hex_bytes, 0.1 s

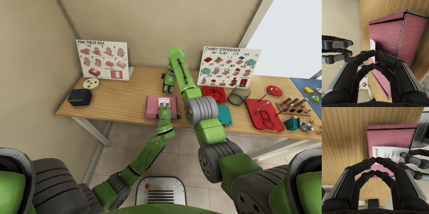R 36 593 543, -17 99 0, -2 0 -100, 0, tips 18 -5 146, 18 8 146, -18 6 146, -18 -7 146. L 24 646 450, 2 47 88, -1 88 -47, 0, tips 18 4 146, 18 -6 147, -18 -6 145, -18 5 146. Base. Head 0 55. Camera 1603, 0 82 57, 100 0 0

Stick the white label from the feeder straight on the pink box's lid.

7DC80A8657F971A801FFF800800800800800800800800800800800800800800800800800800FFF800800800800800800800800800800800800800800800800800
